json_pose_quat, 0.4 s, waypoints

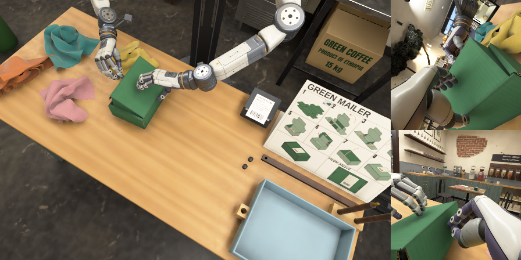R 517 -312 109, 55 45 -70, 83 -24 50, 0, tips 14 45 120, 24 51 126, 3 50 125, -12 51 122, -27 53 109. L 566 -185 101, 25 -54 -80, 30 83 -47, 68, tips 15 -6 124, 21 -89 125, 4 -88 125, -13 -88 122, -27 -88 110. Base. Camera 1080 -25 884, -43 2 -90, -10 99 7
{"right": {"position": [0.517, -0.312, 0.109], "rotation": [0.018, 0.684, 0.617, 0.389], "gripper": 0.000, "thumb": [0.014, 0.045, 0.120], "index": [0.024, 0.051, 0.126], "middle": [0.003, 0.050, 0.125], "ring": [-0.012, 0.051, 0.122], "little": [-0.027, 0.053, 0.109]}, "left": {"position": [0.566, -0.185, 0.101], "rotation": [0.164, 0.111, 0.943, -0.268], "gripper": 0.068, "thumb": [0.015, -0.006, 0.124], "index": [0.021, -0.089, 0.125], "middle": [0.004, -0.088, 0.125], "ring": [-0.013, -0.088, 0.122], "little": [-0.027, -0.088, 0.110]}, "base": [0.000, 0.000, 0.000]}

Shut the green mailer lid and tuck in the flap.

{"right": {"position": [0.517, -0.313, 0.112], "gripper": 0.001, "thumb": [0.013, 0.048, 0.119], "index": [0.023, 0.048, 0.125], "middle": [0.003, 0.049, 0.125], "little": [-0.027, 0.054, 0.109]}, "left": {"position": [0.566, -0.185, 0.095], "rotation": [0.142, 0.085, 0.917, -0.362], "gripper": 0.072, "thumb": [0.015, -0.004, 0.124], "index": [0.021, -0.092, 0.125], "middle": [0.004, -0.090, 0.125], "ring": [-0.013, -0.090, 0.122], "little": [-0.028, -0.092, 0.109]}}
